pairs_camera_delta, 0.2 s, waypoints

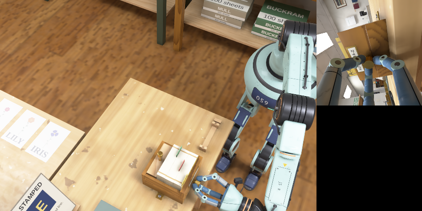R 134 263 1156, -88 -38 28, -33 92 21, 15, tips 0 -17 145, 12 10 146, -13 6 147. Base. Camera 1143, 0 -58 -81

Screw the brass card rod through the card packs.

position x=+2 y=-2 z=+3 rotation rx=-25.4 ry=-10.9 rz=+8.4 grip=-15 thumb thumb_x=+0 thumb_y=+12 thumb_z=-6 index index_x=-16 index_y=-14 index_z=-11 middle middle_x=+21 middle_y=-10 middle_z=-13 | base forward=+0 left=+0 turn_left=+0.0
